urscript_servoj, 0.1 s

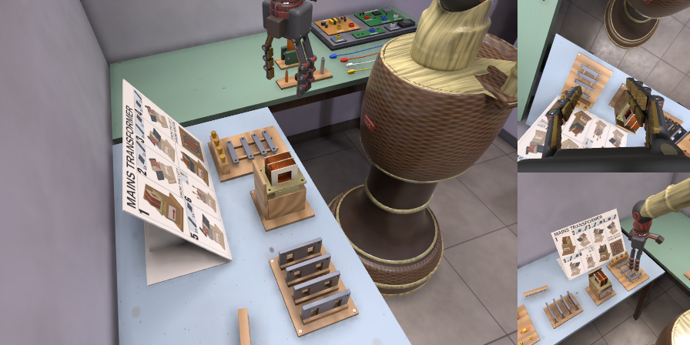R joints -8 2 24 111 -6 45 -25, 478 48 261, -2 -8 -100, -60 79 -5, 86. Torso joints 252. Base. Camera 669 705 680, -11 -67 -73, -97 22 -6
servoj([-0.1480, 0.0310, 0.4146, 1.9357, -0.0996, 0.7939, -0.4298])
rq_move(88)
set_torso([0.252])
set_base([0.000, 0.000, 0.0000])

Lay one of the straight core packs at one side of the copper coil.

servoj([-0.1456, 0.1073, 0.4646, 1.9206, -0.1387, 0.6810, -0.6913])
rq_move(165)
set_base([0.000, 0.000, 0.0001])
